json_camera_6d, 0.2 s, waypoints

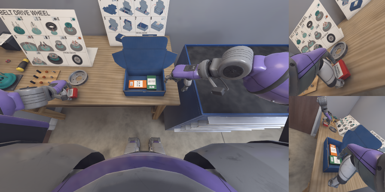R 143 -51 457, -5 39 92, -88 -45 14, 49, tips 15 3 124, 15 91 125, 6 43 74, -10 40 66. L -432 -17 559, -14 38 91, 20 91 -35, 34, tips 15 -13 124, 15 -81 125, 6 -44 66, -10 -41 57. Base. Head 0 66. Camera 537, 0 -41 -91
{"right": {"position": [0.143, -0.051, 0.457], "rotation": [-0.469, 0.806, -0.362, -0.882, -0.450, 0.141], "gripper": 0.049, "thumb": [0.015, 0.003, 0.124], "index": [0.015, 0.091, 0.125], "middle": [0.006, 0.043, 0.074], "ring": [-0.010, 0.040, 0.066]}, "left": {"position": [-0.432, -0.017, 0.559], "rotation": [0.968, -0.136, 0.210, 0.205, 0.913, -0.352], "gripper": 0.034, "thumb": [0.015, -0.013, 0.124], "index": [0.015, -0.081, 0.125], "middle": [0.006, -0.044, 0.066], "ring": [-0.010, -0.041, 0.057]}, "base": [0.000, 0.000, 0.000], "head": [-0.001, 1.149]}

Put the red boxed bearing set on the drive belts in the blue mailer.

{"right": {"position": [0.143, -0.051, 0.457], "rotation": [-0.469, 0.805, -0.362, -0.882, -0.451, 0.141], "gripper": 0.050, "thumb": [0.015, 0.003, 0.124], "index": [0.015, 0.091, 0.125], "middle": [0.006, 0.043, 0.074], "ring": [-0.010, 0.040, 0.066]}, "left": {"position": [-0.406, -0.034, 0.532], "rotation": [0.977, -0.113, 0.182, 0.175, 0.912, -0.370], "gripper": 0.019, "thumb": [0.016, -0.028, 0.122], "index": [0.016, -0.065, 0.123], "middle": [0.006, -0.044, 0.064], "ring": [-0.010, -0.041, 0.057]}, "base": [0.000, 0.000, 0.000], "head": [-0.001, 1.148]}
